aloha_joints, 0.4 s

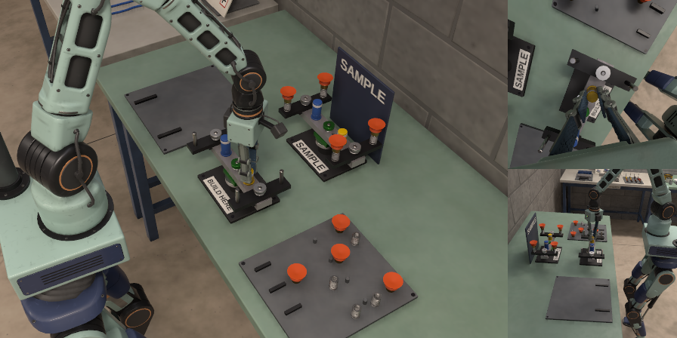R joints -25 23 -26 124 16 37 34, 422 19 970, 0 0 -100, -72 -69 0, 23. Torso joints 415. Base. Camera 32 -833 1935, 30 63 -72, 90 -43 0
[-0.437, 0.394, -0.447, 2.158, 0.286, 0.641, 0.599, 0.17, 0.415, 0.000, 0.000, 0.000]

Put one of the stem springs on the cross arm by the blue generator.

[-0.447, 0.380, -0.457, 2.153, 0.272, 0.659, 0.612, 0.24, 0.416, 0.000, 0.000, 0.000]
